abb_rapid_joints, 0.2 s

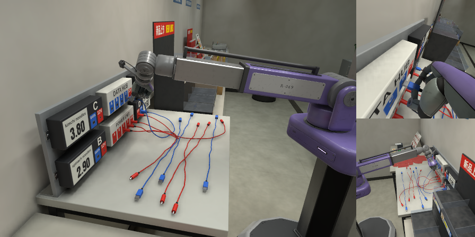R joints 13 97 214 -37 -82 110, 774 -282 1020, 42 -11 -90, -40 -91 -7, 0, tips 18 35 104, 19 60 104, 7 32 70, -8 29 64, -17 31 57. Torso joints 618. Base. Camera 790 711 1354, -19 -90 -39, -98 20 2
MoveAbsJ [12.8,97.1,214.1,-37.2,-82.1,110.2], vmax, fine, tool0;
g_MoveTo 0.0;
Set_thumb [18.2,35.0,104.2];
Set_index [18.9,60.3,104.4];
Set_middle [7.0,32.5,69.6];
Set_ring [-7.6,28.9,63.8];
Set_little [-17.3,31.0,56.5];
Set_torso [618.4];
Set_base [0.0,0.0,0.0];

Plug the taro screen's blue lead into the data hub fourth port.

MoveAbsJ [12.9,97.0,219.2,-37.1,-82.0,110.1], vmax, fine, tool0;
Set_thumb [18.0,38.5,101.6];
Set_index [19.7,54.9,101.4];
Set_middle [6.9,32.6,69.7];
Set_ring [-7.9,29.1,63.1];
Set_little [-16.4,31.1,57.4];
Set_base [-0.2,0.0,0.0];
